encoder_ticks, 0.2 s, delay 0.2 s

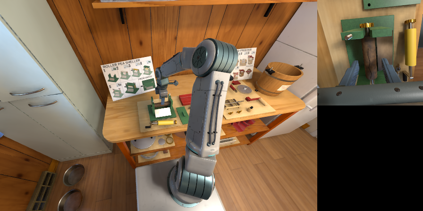R joints 24 33 32 104 -22 49 -72, 558 1 141, 0 0 -100, -100 -1 0, 48. Torso joints 492. Base. Camera 1 135 722, 66 -13 -74, -20 -98 0
2326,2419,2415,3235,1799,2610,1226,48,492,0,0,2048

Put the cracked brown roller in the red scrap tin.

2307,2458,2390,3251,1770,2557,1248,48,492,0,0,2048
